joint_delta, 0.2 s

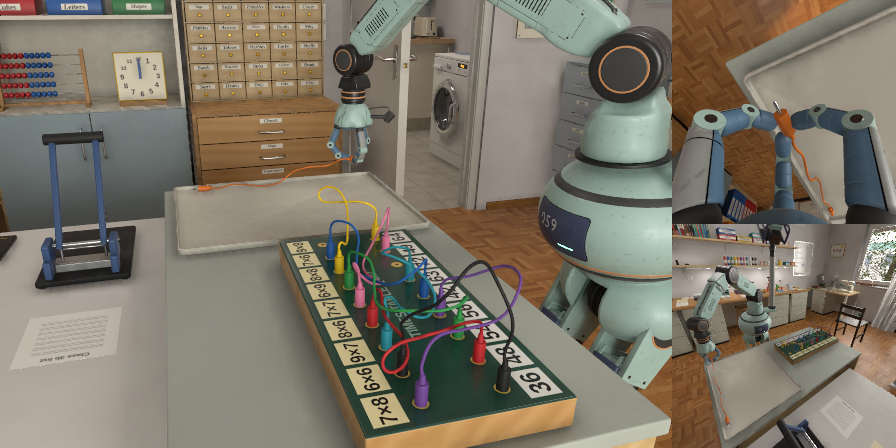R joints 52 51 80 5 46 -93, 355 -474 55, -1 -1 -100, 79 62 -1, 16, tips 0 -16 132, 14 8 133, -14 7 132. Torso joints 302. Base. Camera 758 869 436, -24 -90 -37, -97 26 0

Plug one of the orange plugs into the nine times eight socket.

R496496496498508506485t500502499i496497498m502500499 B500500500
